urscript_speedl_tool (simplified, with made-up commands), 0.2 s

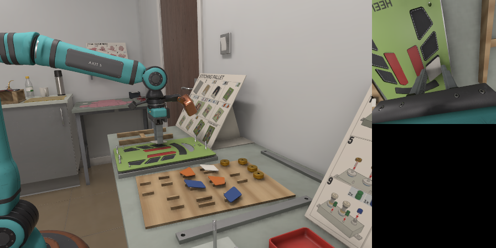R -114 264 869, 0 100 0, -34 0 94, 36. Camera 310, -1 24 97, 100 4 0

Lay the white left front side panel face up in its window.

speedl(in_tool([0.000, 0.000, 0.030, 0.00, 0.00, 0.00]), a=5)
rq_move(179)
